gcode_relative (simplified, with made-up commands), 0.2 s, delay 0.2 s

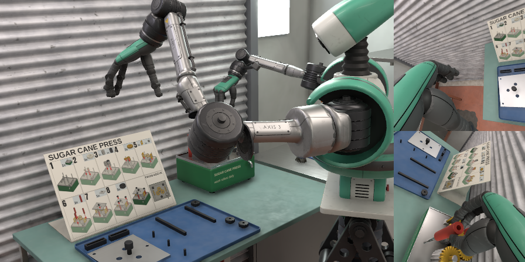R 488 -521 314, -2 3 -100, 63 78 1, 12, tips 15 30 124, 24 59 125, 6 55 125, -10 43 56, -22 42 51. L 504 207 526, 0 0 -100, -100 0 0, 96, tips 15 12 123, 21 -106 124, 4 -106 125, -13 -107 122, -28 -104 102. Base. Camera -28 1253 739, 33 -91 -26, -94 -33 -4

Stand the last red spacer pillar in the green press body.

T1 G91 G1 X0.1 Y-0.1 Z-15.0 A0.0 B0.0 C0.0 S0.0
